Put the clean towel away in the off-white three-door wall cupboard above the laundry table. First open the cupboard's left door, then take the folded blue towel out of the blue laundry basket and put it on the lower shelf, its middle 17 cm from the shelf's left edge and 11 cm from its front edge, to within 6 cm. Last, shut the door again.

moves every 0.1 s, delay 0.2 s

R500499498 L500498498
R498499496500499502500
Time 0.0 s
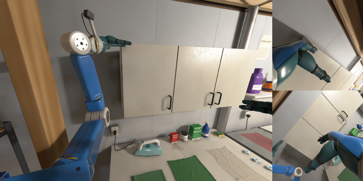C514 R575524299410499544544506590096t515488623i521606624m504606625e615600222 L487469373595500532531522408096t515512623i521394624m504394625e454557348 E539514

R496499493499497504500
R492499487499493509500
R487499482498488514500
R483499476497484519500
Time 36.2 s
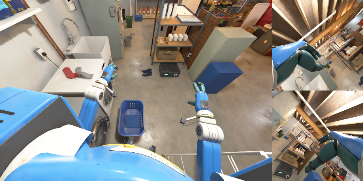C554 R582609324517562577514421560096t515488623i521606624m504606625e558625195 L466603365521561576484579441026t515474625i521433626m504433625e427626243 E515554

hold
hold
R500500498 L500500498
R500503499e500504500 L500503499e500504500
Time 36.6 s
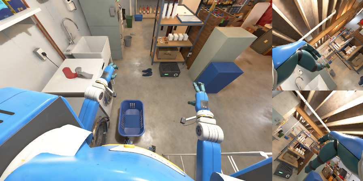C554 R582609323517562577514421560096t515488623i521606624m504606625e558625195 L466603365521561576484579441026t515474625i521433626m504433625e427626243 E515554

R500507500e500508500 L500507500e500508501
R500510500e500512501 L500509500e500512501
R500513499e500515500 L500512499e500515500
R500516498e500518500 L500516498e500518500
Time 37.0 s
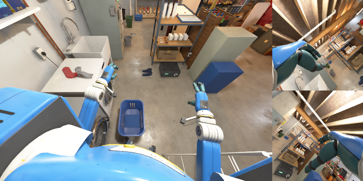C554 R582609324517562577514421560096t515488623i521606624m504606625e558625195 L466604365521561576484579441026t515474625i521433626m504433625e427626243 E515554

R500519498e500521500 L500520498e500521500
R500522499e500522500 L500522499e500522500
R500525499e500522499 L500525499e500522499
R500527499e499522498 L500526499e500522498
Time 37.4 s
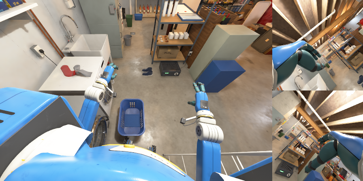C554 R582609323517562577514421560096t515488623i521606624m504606625e558624195 L466604365521561576484579441026t515474625i521433626m504433625e427625243 E515554

R500525499e499522499 L500525499e500522498
R500521499e500522500 L500521499e500522500
R500519499e500522501 L500520499e500522501
R500519499e500522500 L499519499e500522501
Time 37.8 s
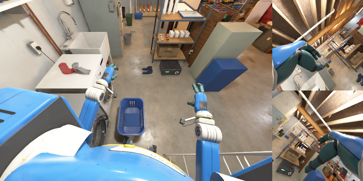C554 R582611323517562577514421560096t515488623i521606624m504606625e558624194 L466605365521561576484579441026t515474625i521433626m504433625e427625242 E515554

R500520499e500521500 L499520499e500521500
R500519499e501521500 L500519499e500521500
R500520499e500521500 L500520499e500521500
R500520499e500521500 L500519499e500521500
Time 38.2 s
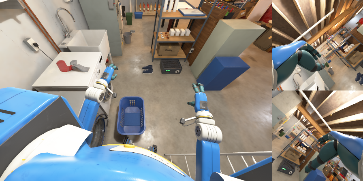C554 R582611323517562577514421560096t515488623i521606624m504606625e558624194 L466605365521561576484579441026t515474625i521433626m504433625e427625242 E515554

R500519499e500521500 L500519499e500521500
R500521499e500521500 L500521499e500522500
R500520499e500522500 L500521499e500522500
R500520499e500522500 L500520499e500522500
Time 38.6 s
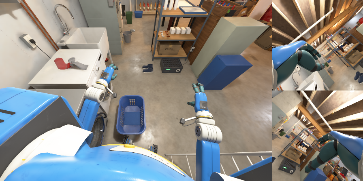C554 R582611323517562577514421560096t515488623i521606624m504606625e558623194 L466605365521561576484579441026t515474625i521433626m504433625e427625242 E515554

R499521499e500522500 L500520499e500522500
R500521499e500522500 L500520499e500522500
R500520499e500522500 L500520499e500522500
R500519499e500522501 L500519499e500521500
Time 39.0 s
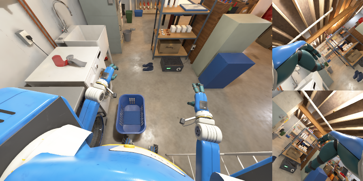C554 R582611323517562577514421560096t515488623i521606624m504606625e558625194 L466605365521561576484579441026t515474625i521433626m504433625e427626242 E515554

R500521499e500522500 L500521499e500522500
R500521499e500522500 L500521499e500522500
R500520499e500522500 L500520499e500522500
R500521499e500522500 L500521499e500522500
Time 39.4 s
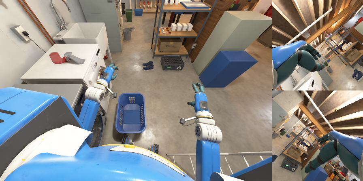C554 R582611323517562577514421560096t515488623i521606624m504606625e558625194 L466605365521561576484579441026t515474625i521433626m504433625e427626242 E515554

R500520499e500522500 L500520499e500522501
R500521499e500522500 L500521499e500522500
R500521499e500521500 L500520499e500521500
R500520500e500521500 L500520499e500521500
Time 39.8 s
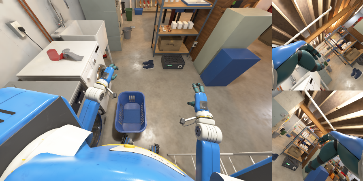C554 R582611323517562577514421560096t515488623i521606624m504606625e558624194 L466605365521561576484579441026t515474625i521433626m504433625e427625242 E515554

R500520499e500521500 L500520499e500521500
R500520499e500522500 L500520500e500522500
R500520499e500522500 L500520500e500522501
R500520500e500522500 L500521499e500522500
